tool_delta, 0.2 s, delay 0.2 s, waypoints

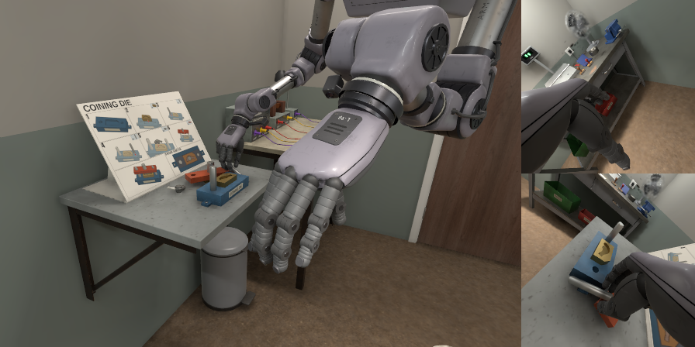R -82 367 1010, -1 100 2, -52 1 -85, 24, tips 15 27 125, 22 67 125, 5 67 126, -11 40 66, -27 38 59. L 56 184 302, 0 100 0, 81 0 59, 96, tips 15 12 123, 26 -105 124, 5 -106 125, -16 -106 122, -40 -102 103. Base. Camera 417, 1 36 93, 100 -4 0

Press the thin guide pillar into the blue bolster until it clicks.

R501498502501492505501t500500500i500500500m500500500r500501499l500500499 L500500500 B500500500
